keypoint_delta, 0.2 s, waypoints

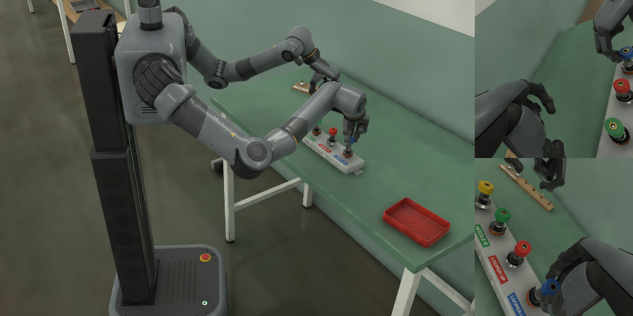R 353 846 1283, 0 100 0, 53 0 85, 20, tips 17 26 124, 25 63 125, 6 61 124, -13 42 59. L 299 799 1488, 0 100 -1, -99 0 14, 24, tips 17 -18 108, 26 -74 109, 6 -44 75, -13 -40 67. Base. Camera 946, -1 58 81, 100 1 0

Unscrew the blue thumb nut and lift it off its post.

R500500500507500512492500487t500507499i500496499m500498500r500500499 L500500499504499499496499501t500500500i500500500m500500500r500500500 B500500500
